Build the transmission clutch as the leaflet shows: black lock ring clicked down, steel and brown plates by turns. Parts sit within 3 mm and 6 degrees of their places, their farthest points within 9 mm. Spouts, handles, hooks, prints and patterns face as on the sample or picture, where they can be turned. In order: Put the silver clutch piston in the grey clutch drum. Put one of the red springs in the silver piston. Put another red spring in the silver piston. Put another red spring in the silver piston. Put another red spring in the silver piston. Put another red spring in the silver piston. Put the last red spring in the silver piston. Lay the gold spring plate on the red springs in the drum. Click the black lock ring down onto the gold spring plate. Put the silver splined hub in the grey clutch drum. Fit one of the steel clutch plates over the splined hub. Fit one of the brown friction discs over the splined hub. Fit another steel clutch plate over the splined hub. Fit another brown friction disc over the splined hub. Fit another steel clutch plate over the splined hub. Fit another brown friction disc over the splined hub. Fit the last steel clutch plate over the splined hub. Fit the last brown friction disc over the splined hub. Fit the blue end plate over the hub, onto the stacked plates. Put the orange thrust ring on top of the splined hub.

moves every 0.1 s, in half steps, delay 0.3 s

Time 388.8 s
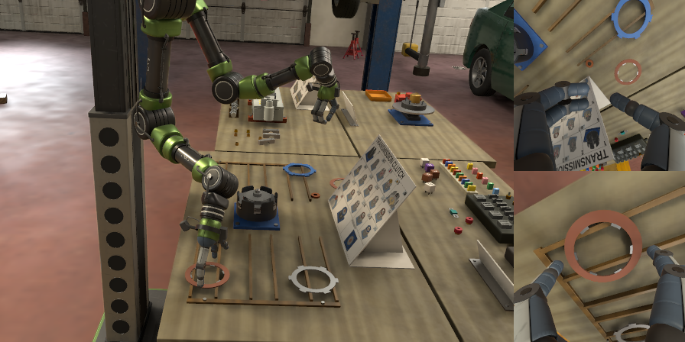C523 R482699541500600500526500597126t500438646i512574646m488604628e431624622 L569640691500600500563501578026t500522629i512479631m488479630e483617703

hold
Rt500492500i500506499
hold
Rt500492500i500505499
hold
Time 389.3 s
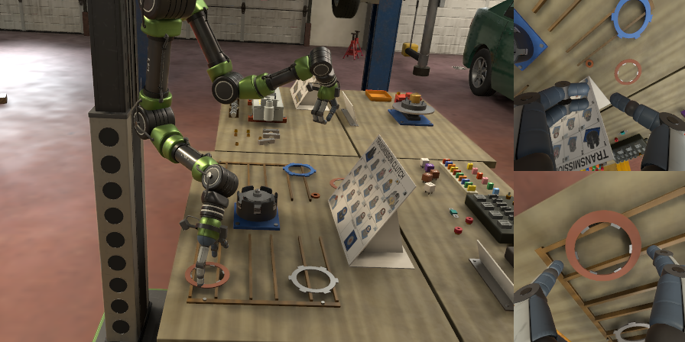C523 R482698541500600500526500597126t500437646i512574646m488604628e431624622 L569640691500600500563501578026t500522629i512479631m488479630e483616703

hold
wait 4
R498488501
R499478502
R499476502
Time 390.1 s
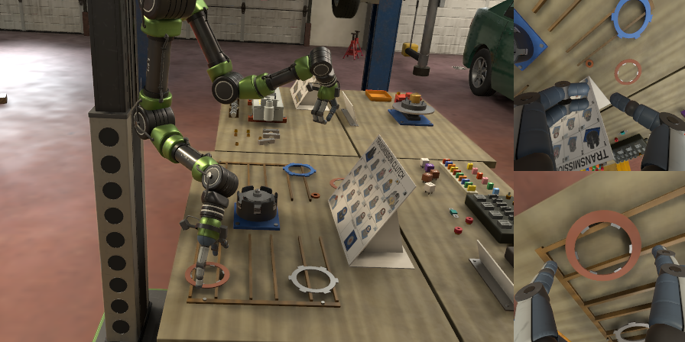C523 R482698541500600500526500597126t500428646i512580644m488604628e431624622 L569640691500600500563501578026t500522629i512479631m488479630e483617703

R499480502
hold
hold
R498496501
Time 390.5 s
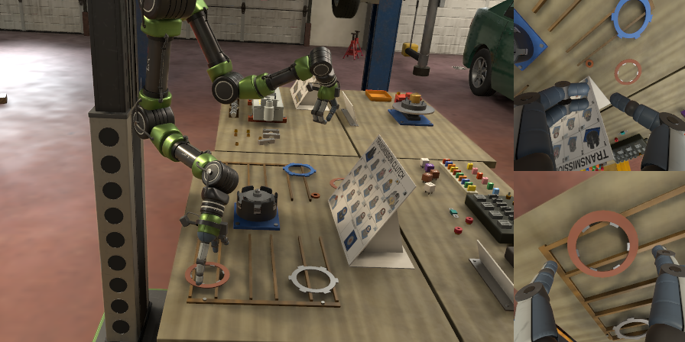C523 R482695541500600500526500597126t500428646i512580644m488604628e431624622 L569640691500600500563501578026t500522629i512479631m488479630e483616703

hold
hold
hold
hold
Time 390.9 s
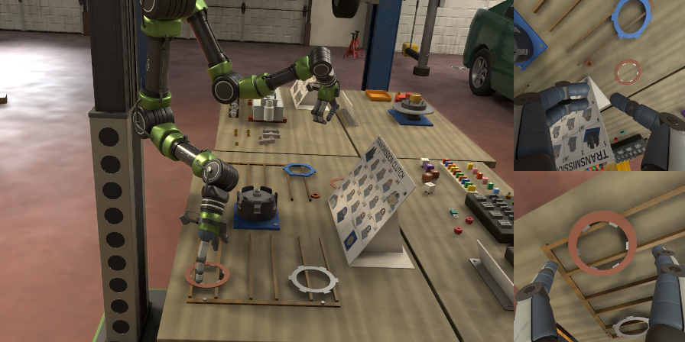C523 R482694542500600500526500597126t500428646i512580644m488604628e431624622 L569640691500600500563501578026t500522629i512479631m488479630e483617703

R499516502
R499532504
R497542505
R499540504
R499532502
R498524501
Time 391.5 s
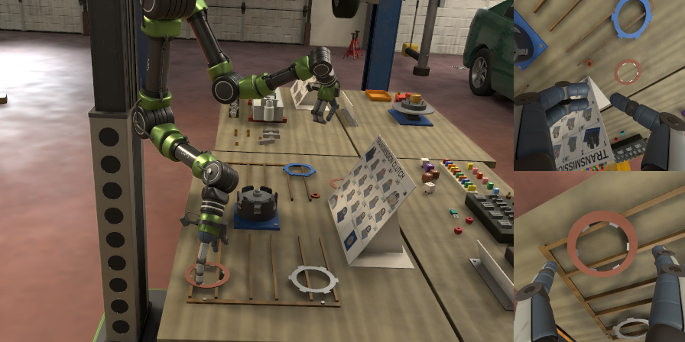C523 R482696542500600500526500597126t500428646i512580644m488604628e431624622 L569640691500600500563501578026t500522629i512479631m488479630e483617703

R498514501
hold
Ri500499500
Ri500499499
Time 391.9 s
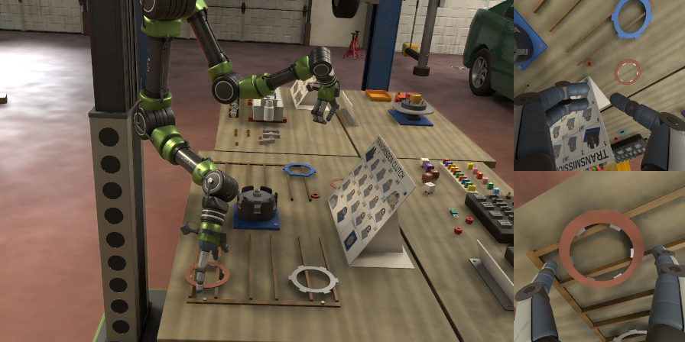C523 R482702542500600500526500597126t500428646i512580644m488604628e431624621 L569640690500600500563501578026t500522629i512479631m488479630e483616703

Ri500500499
Ri500499499
Rt500506500i500495503
Ri500491503
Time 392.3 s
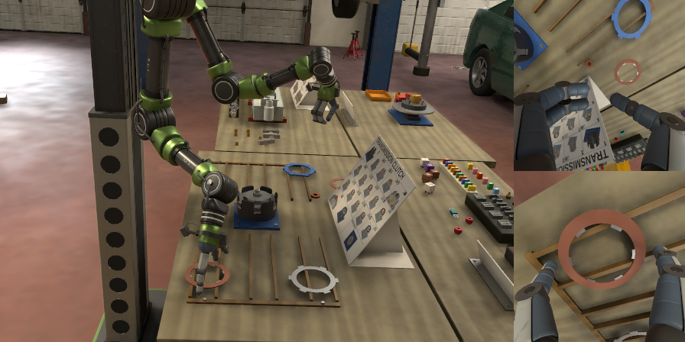C523 R482703542500600501526499597126t500428646i512581643m488604628e432625621 L569640691500600500563501578026t500522629i512479631m488479630e483616703

Rt500506500
Rt500506500
hold
hold
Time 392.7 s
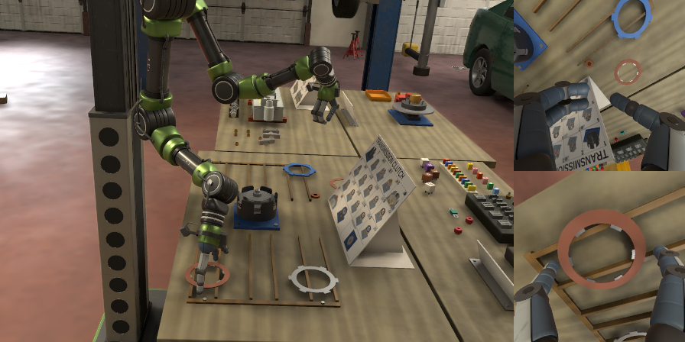C523 R482703542500600501526499597126t500432646i512581643m488604628e432625621 L569640691500600500563501578026t500522629i512479631m488479630e483616703

Rt500503499
Rt500502499
Rt500500499
Rt500499500
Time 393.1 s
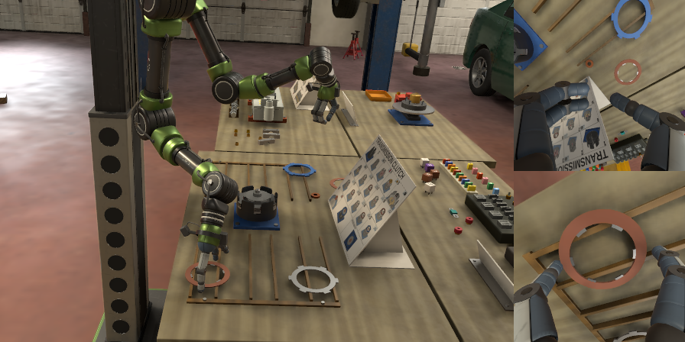C523 R482703542500600501526499597126t500438646i512579643m488604628e432625621 L569640691500600500563501578026t500522629i512479631m488479630e483616703

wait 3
R496498499
R496496499
R496494501
R498490501
R498484501i500497501
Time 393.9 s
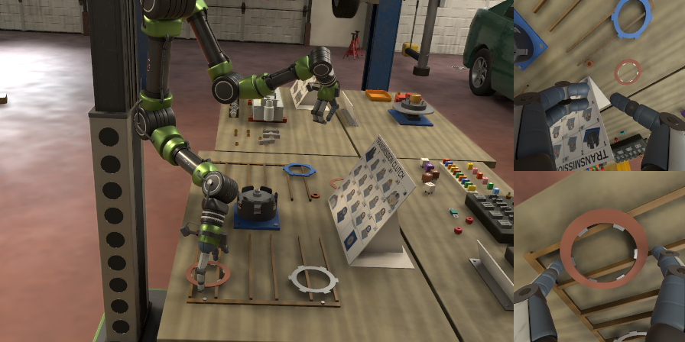C523 R482703542500600501526499597126t500438645i512578643m488604628e432624621 L569640691500600500563501578026t500522629i512479631m488479630e483617703

R498480501i500496501
R498480501
R498480501
R498484501
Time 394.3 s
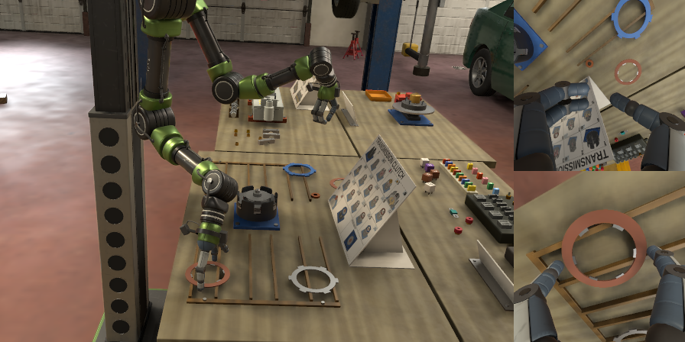C523 R482702542500600500526500597126t500438645i512573645m488604628e431624621 L569640690500600500563501578026t500522629i512479631m488479630e483617703

R498488501
hold
hold
hold
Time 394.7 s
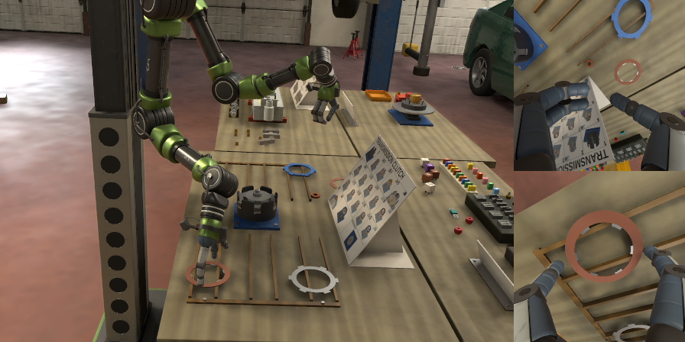C523 R482699542500600500526500597126t500438645i512570646m488604628e431624622 L569640691500600500563501578026t500522629i512479631m488479630e483616703

Rt500494501i500504500
Ri500505499
Rt500493501i500505500
Rt500494500i500506499
Ri500506499
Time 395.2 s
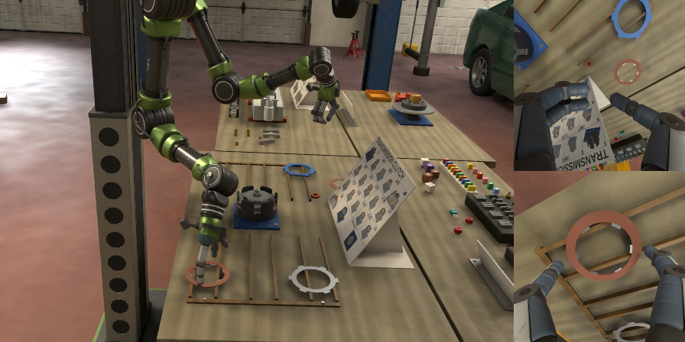C523 R482698542500600500526500597126t500437645i512571646m488604628e431624622 L569640691500600500563501578026t500522629i512479631m488479630e483616703

hold
Ri500501499
hold
hold
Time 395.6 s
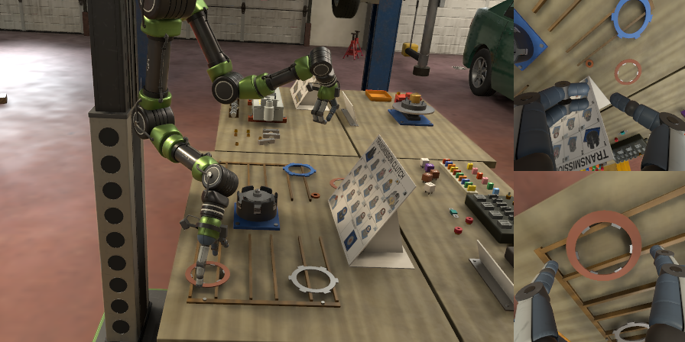C523 R482698542500600500526500597126t500428646i512580644m488604628e431624622 L569640691500600500563501578026t500522629i512479631m488479630e483616703

R491498484498498501500t500507499i500486502m500462518
R484498465498496501500t500511499i500482502m500458518
R480498454496496501500t500511499i500484502
R480500452496496499500t500511500i500487501m500480504
R481500462496496501500t500513500i500487500m500485501
R486498473t500513500i500488500m500487500
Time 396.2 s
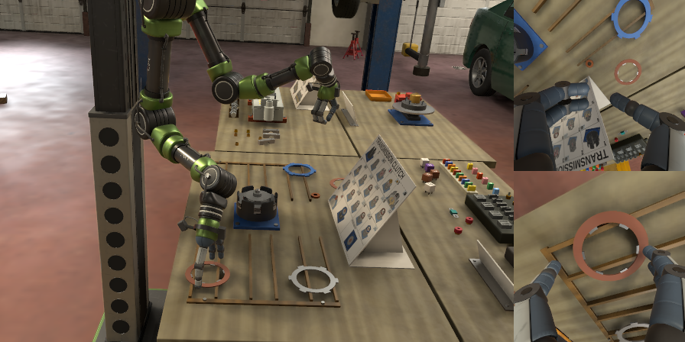C523 R480698537500600499524501597110t500437645i512564646m488567646e433625621 L569640691500600500563501578026t500522629i512479631m488479630e483617703

R491498484498498501500t500512499i500489500m500488500
Rt500512493i500488496m500488497
Rt500513487i500488492m500487492
Rt500513486i500487487m500487488
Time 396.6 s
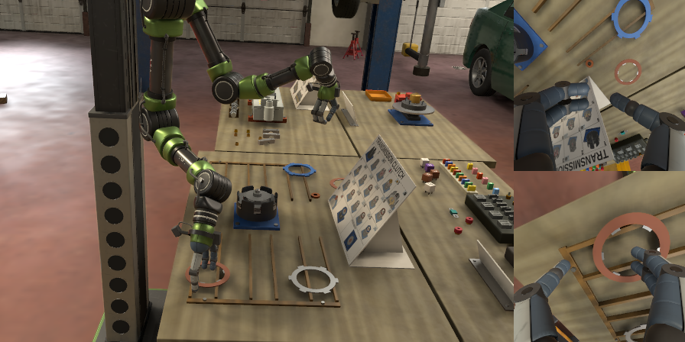C523 R478698532499600498523502597085t500450645i512551647m488552646e435625621 L569640690500600500563501578026t500522629i512479631m488479630e483617703

Rt500511490i500488487m500487487
Rt500511495i500489491m500489491
Rt500510498i500490496m500490495
Rt500506499i500491499m500491498
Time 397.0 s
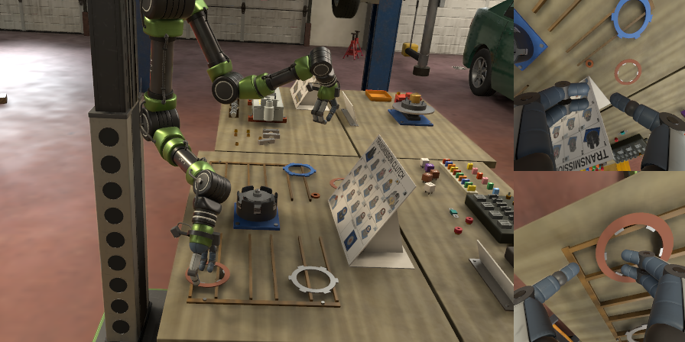C523 R478698531499600497523503597053t500466633i512536637m488536637e436625620 L569640691500600500563501578026t500522629i512479631m488479630e483617703

Rt500504500i500495500m500494500
Rt500501500i500499500m500499500
Rt500505498i500498499m500498499
Rt500501500i500499500m500499500
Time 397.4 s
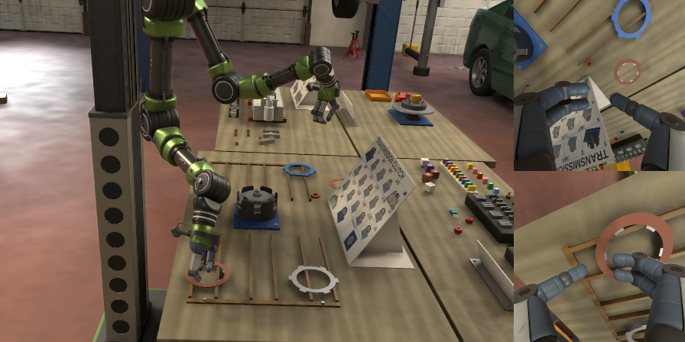C523 R478698531499600497523503597031t500476630i512524631m488524631e436625620 L569640690500600500563501578026t500522629i512479631m488479630e483617703

R499508502t500503499i500497499m500497499
R499528504t500499501i500499500m500499500
R500540506
R499540504
R499526502
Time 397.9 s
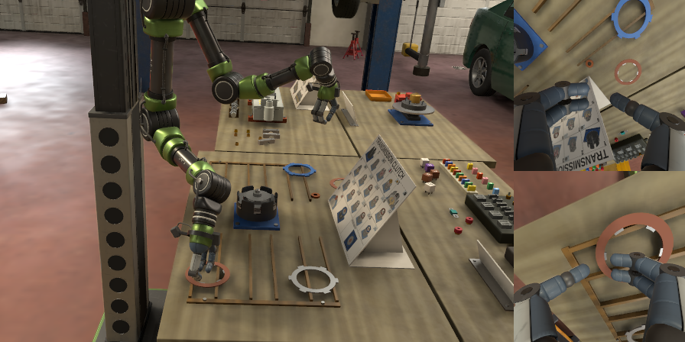C523 R478698531499600497523503597026t500479629i512522630m488522630e436625620 L569640690500600500563501578026t500522629i512479631m488479630e483616703

hold
R498504501
hold
hold
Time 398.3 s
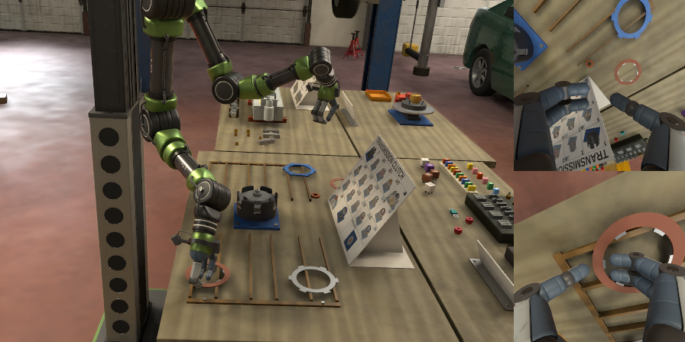C523 R478705532499600497523503597026t500478630i512521630m488521630e436625619 L569640690500600500563501578026t500522629i512479631m488479630e483617703

hold
Rt500505500i500495501m500496501
hold
Rt500505500i500495500m500495500
Rt500505500i500494500m500495500
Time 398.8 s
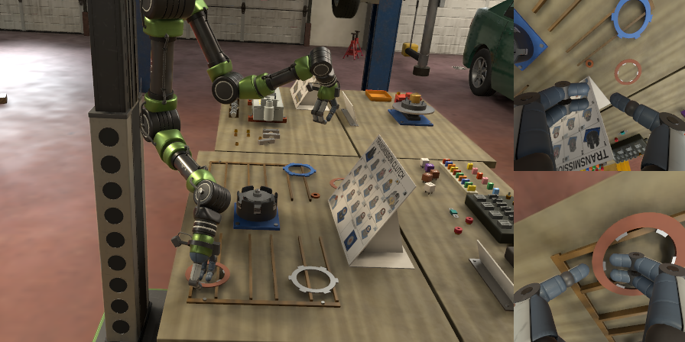C523 R478705532499600497523503597026t500478630i512521630m488521630e436625619 L569640691500600500563501578026t500522629i512479631m488479630e483617703

Rt500505500i500494500m500495500
Rt500505500m500495500
Rt500505500i500494500m500495500
Rt500499500i500499500m500495500
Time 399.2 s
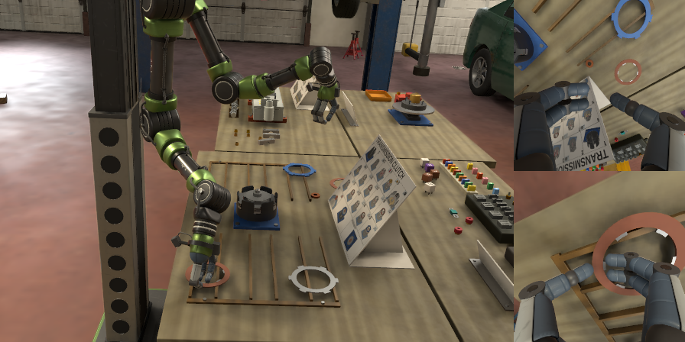C523 R478705532499600497523503597014t500485630i512515631m488516631e436625619 L569640690500600500563501578026t500522629i512479631m488479630e483617703

Rt500501499i500498498m500499499
Rt500506496i500494496m500495496
Rt500513491i500490493m500491493
Rt500517488i500486492m500487492
hold
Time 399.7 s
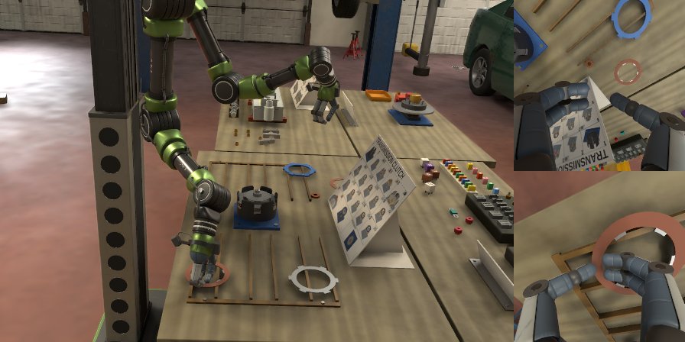C523 R478705532499600497523503597008t500487629i512512631m488512631e436625619 L569640691500600500563501578026t500522629i512479631m488479630e483616703

hold
R499498502
hold
R498496501
hold
R498494501
R498492501
R499488502
R499486502
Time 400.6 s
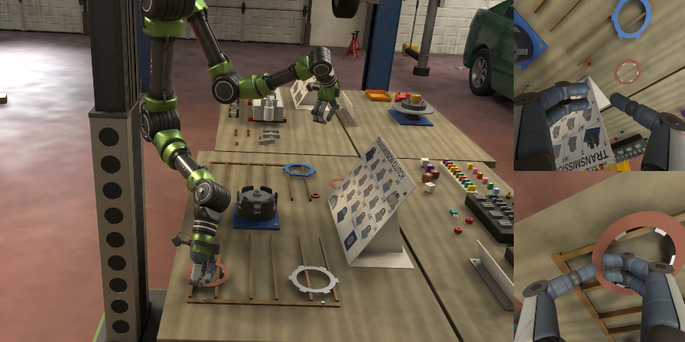C523 R478705532499600497523503597007t500488629i512512631m488512631e436625619 L569640690500600500563501578026t500522629i512479631m488479630e483617703

R499482502
R498480501
R498480501
R498486501t500516489i500485490m500486491
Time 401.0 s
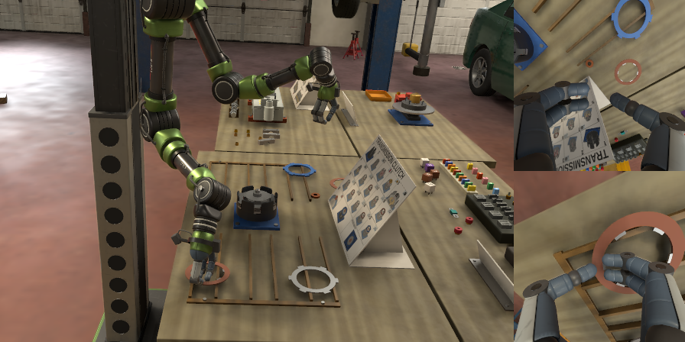C523 R478703532499600497523503597007t500488629i512512632m488513631e436625620 L569640690500600500563501578026t500522629i512479631m488479630e483617703

hold
hold
R498496501
hold
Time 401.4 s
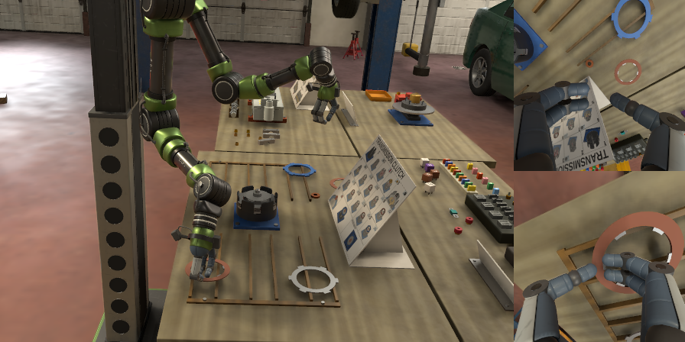C523 R478701532499600497523503597007t500488628i512512632m488513631e435625620 L569640690500600500563501578026t500522629i512479631m488479630e483617703

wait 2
R499482502500498500500
R505464509500494500500
R523452529502484499500
R546450551502474499500
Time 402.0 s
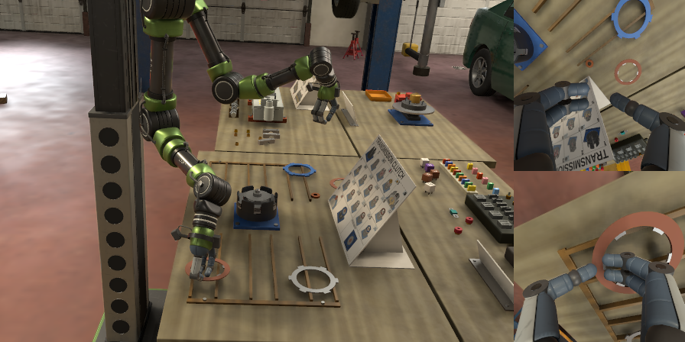C523 R478700532499600497523503597007t500488628i512512632m488513631e435625620 L569640690500600500563501578026t500522629i512479631m488479630e483617703

R569456574502466499500
R583464586500460500500
R590470595502458499500
R591476599502458499500
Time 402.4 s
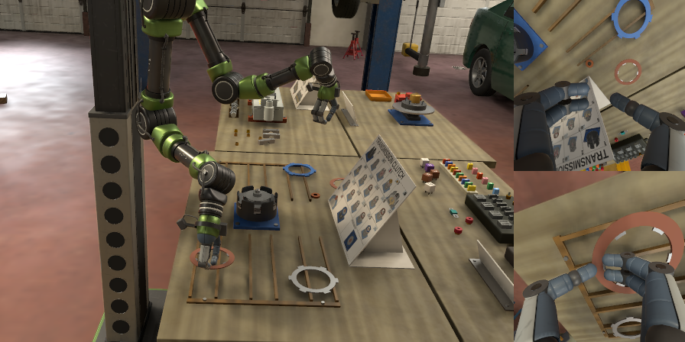C523 R483693537499600498512502599007t500488628i512512632m488513631e433624622 L569640690500600500563501578026t500522629i512479631m488479630e483617703

R589478601502458499500
R588478604502456499500t500515490i500485489
R585476607504456499500
R582474610504456499500
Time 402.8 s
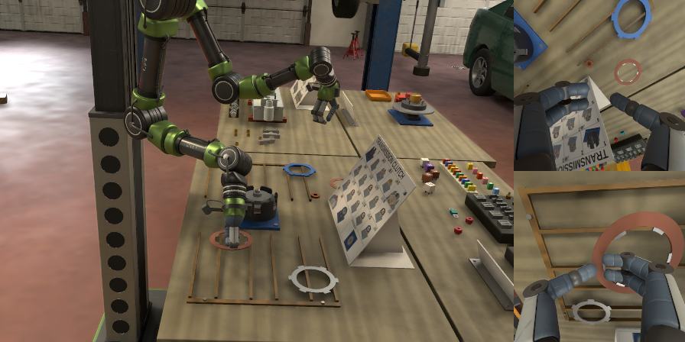C523 R498688553499600497488503599007t500488628i512512632m488513631e426624620 L569640691500600500563501578026t500522629i512479631m488479630e483616703

R574474614504458499500
R567474618504458499500
R558474623504456499500
R547472628502456499500
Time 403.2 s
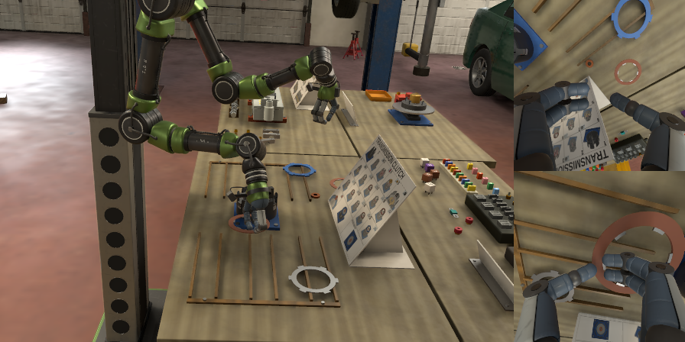C523 R513684571500600498463502593007t500488628i512512631m488513631e423624613 L569640690500600500563501578026t500522629i512479631m488479630e483616703

R532472632502456499500
R518472634502458499500
R506472636504458499500
R498476636504458501500
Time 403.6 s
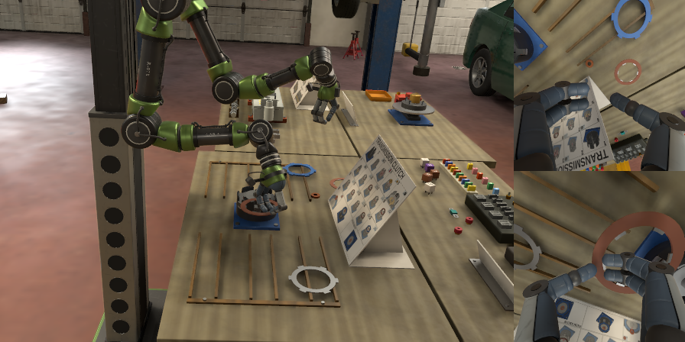C523 R523680592500600498441501580007t500488628i512512631m488513631e426625606 L570640691500600500563501578026t500522629i512479631m488479630e483617703

R494490624504460501500
R494504610502464501500
R495518576502472501500
R497524547502482499500
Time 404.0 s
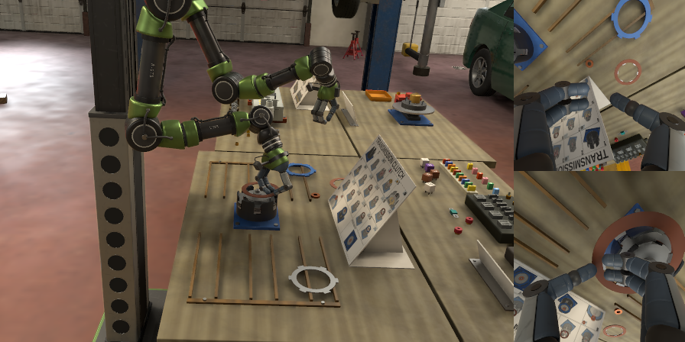C523 R524675617500600499421501561007t500488629i512512631m488513631e429625600 L569640691500600500563501578026t500522629i512479631m488479630e482617703

R498520521502490499500
hold
R497504503
hold
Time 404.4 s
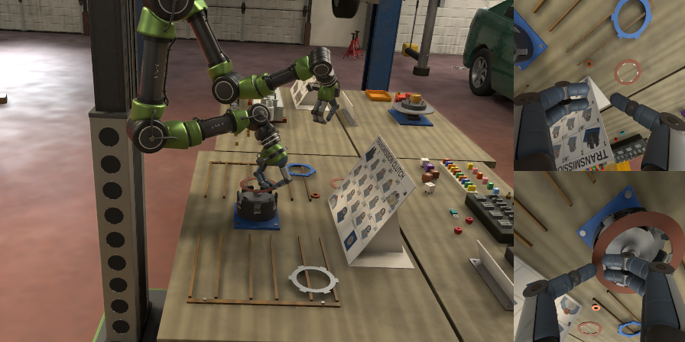C523 R524679627500600499413500550007t500488629i512512631m488513631e431625599 L570640691500600500563501578026t500522629i512479631m488479630e483617703

hold
hold
hold
R499508498
R499518498500498500500
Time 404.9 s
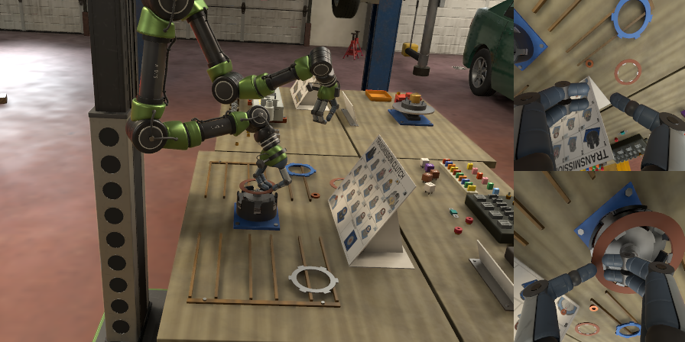C523 R523680628500600500413500549007t500488629i512512631m488513631e430625599 L569640691500600500563501578026t500522629i512479631m488479630e482617703

R498524499
R498526499
R498524501
R498522501t500515491i500484489
R498514501
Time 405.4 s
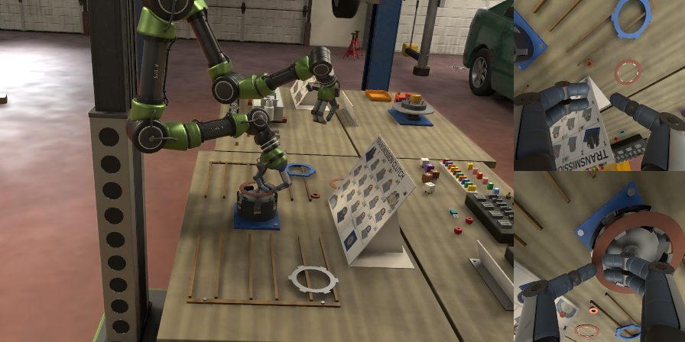C523 R524682627500600500413500549007t500488629i512512631m488513631e430625599 L569640691500600500563501578026t500522629i512479631m488479630e483617703

hold
R498502501
hold
hold
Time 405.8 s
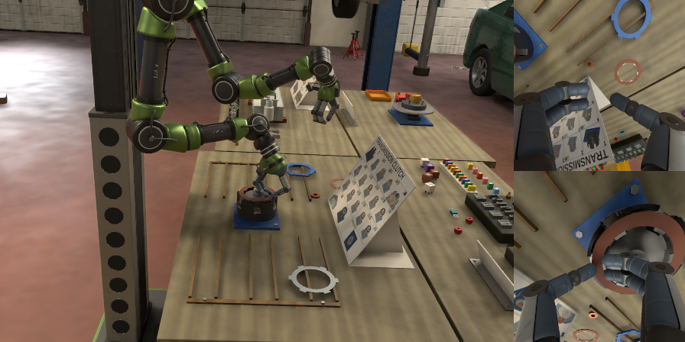C523 R523686627500600500413500549007t500488629i512512631m488512631e430625599 L569640691500600500563501578026t500522629i512479631m488479630e483617703

hold
hold
Rt500508495i500492495m500493496
Rt500500499i500499500m500499500
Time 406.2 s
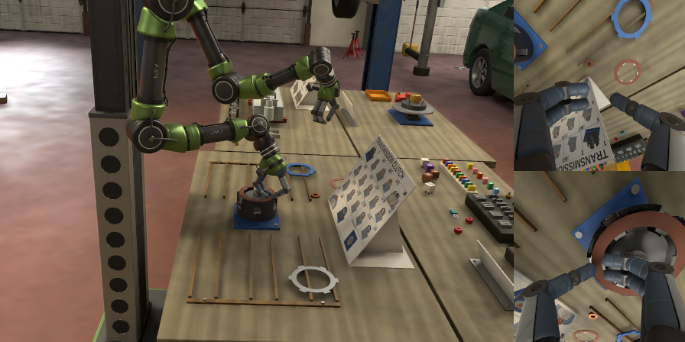C523 R523687627500600500413500549007t500488629i512511631m488512631e430625599 L569640691500600500563501578026t500522629i512479631m488479630e483617703

Rt500498500i500502500m500502500
Rt500497500i500503500m500503500
hold
Ri500503500
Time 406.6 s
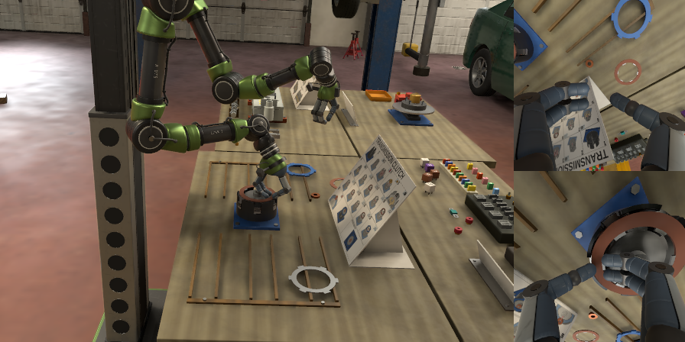C523 R523687627500600500413500549007t500487629i512512631m488512631e430625599 L569640691500600500563501578026t500522629i512479631m488479630e483617703

Ri500501500
hold
hold
R498468501t500492500i500508499m500508499
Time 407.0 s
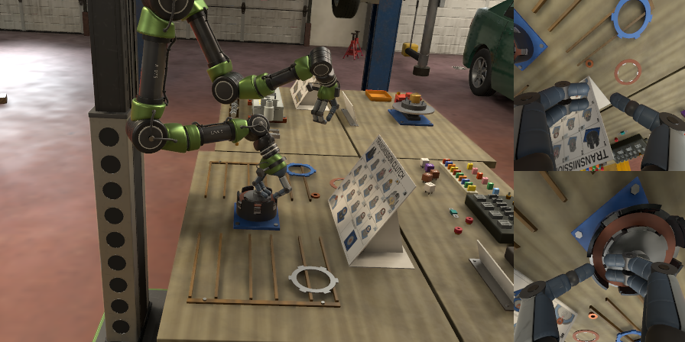C523 R523686627500600500413500549013t500484629i512515631m488515631e430625599 L569640691500600500563501578026t500522629i512479631m488479630e483617703

R500440494500502500500t500490500i500510499m500510499
R511430466500508500500i500509500
R524442431500514500500m500505500
R533470399500518500500
R539498383498520501500
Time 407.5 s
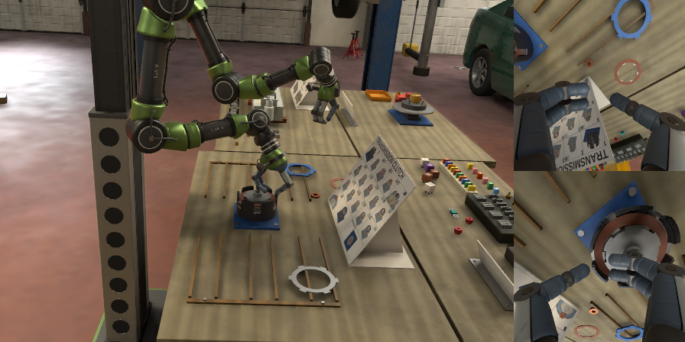C523 R524679626500600500413500550030t500476629i512523630m488523630e430625599 L569640691500600500563501578026t500522629i512479631m488479630e483617703

R543520375498522499500
R543530375498522499500
R543534375498520499500
R543534375498520499500
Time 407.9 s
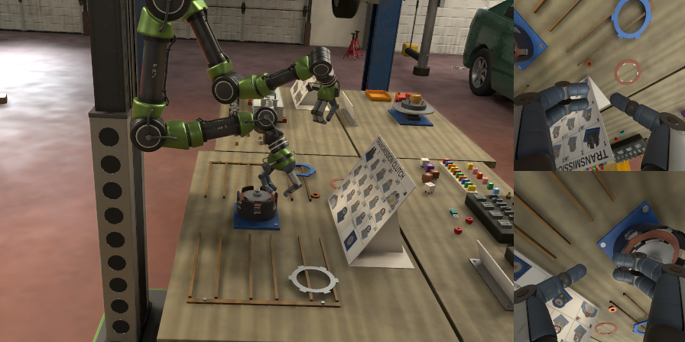C523 R530676610500600500419500558033t500475629i512524631m488525630e431626602 L569640691500600500563501578026t500522629i512479631m488479630e483617703

R543534375498520499500
R543534375497520497500
R543534375497520497500
R544534377498520499500
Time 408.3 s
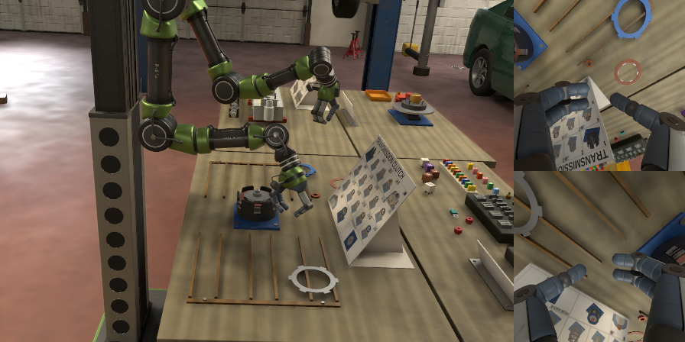C523 R538682589500600500426500568033t500475629i512524631m488525630e437626606 L569640691500600500563501578026t500522629i512479631m488479630e482617703

R544534377498520499500
R544534377498520499500
R543534375498522499500
R542532378498520499500
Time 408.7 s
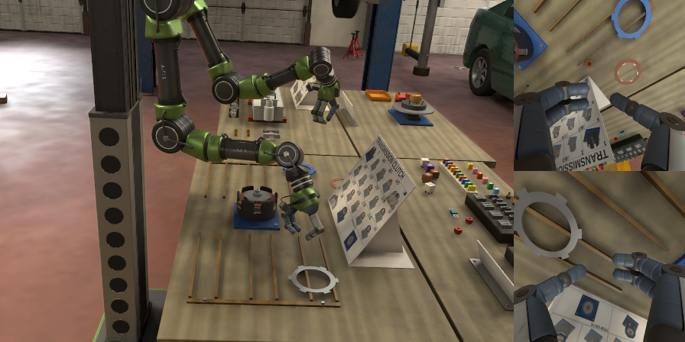C523 R545688567501600500435501576033t500475629i512524631m488525630e449627605 L569640691500600500563501578026t500522629i512479631m488479630e482617703

R538528387498518499500
R534526403498516499500
R527518426498514499500
R517512449498510499500
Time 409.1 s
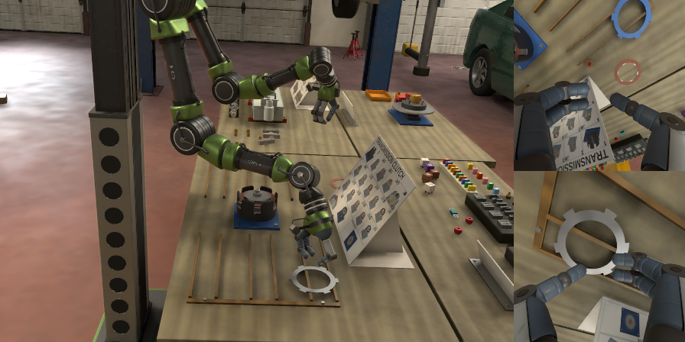C523 R553694546501600499445501583033t500475629i512524631m488525630e464625598 L570640690500600500563501578026t500522629i512479631m488479630e482617703

R509506473
hold
hold
R498498501
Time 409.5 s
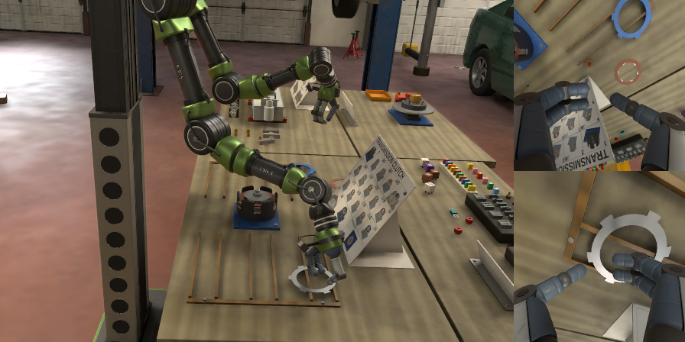C523 R558698533501600498451502587033t500475629i512524631m488525630e474621590 L570640690500600500563501578026t500522629i512479631m488479630e482617703

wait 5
R497496503
hold
R497496503
hold
hold
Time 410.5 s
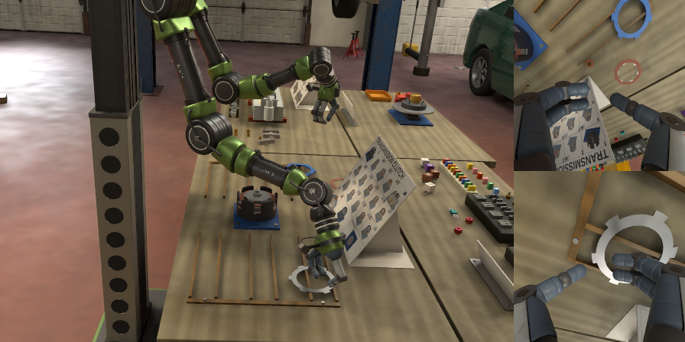C523 R558698532501600498452503587033t500475629i512524631m488525630e476620589 L569640690500600500563501578026t500522629i512479631m488479630e482617703

R501516504
R503534503
R503540503
R501534502
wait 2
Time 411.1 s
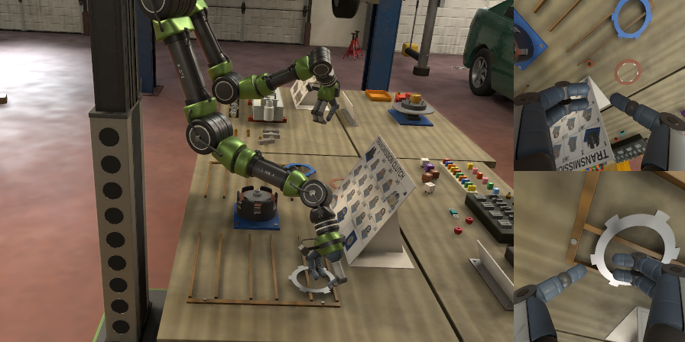C523 R559702532501600498452502588033t500475629i512524631m488525630e477619588 L569640690500600500563501578026t500522629i512479631m488479630e482617703

hold
hold
R499498502t500505500i500495500m500495500
R499500502
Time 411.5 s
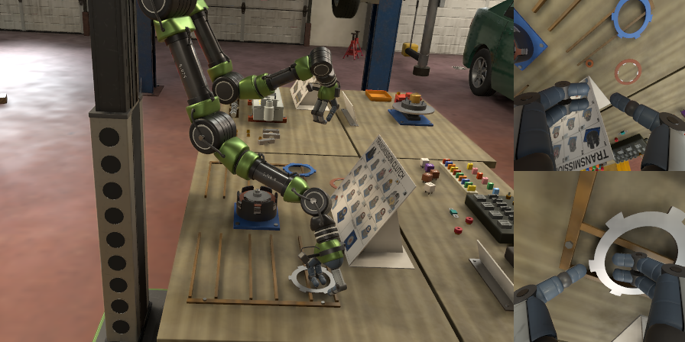C523 R559705532501600498452503587033t500475629i512524631m488525630e478619588 L570640690500600500563501578026t500522629i512479631m488479630e482617703

Ri500495500
Rt500505500i500495500m500495500
R498498501t500505500i500495500m500495500
Rt500505500i500495500
Rt500505500i500495500m500495500
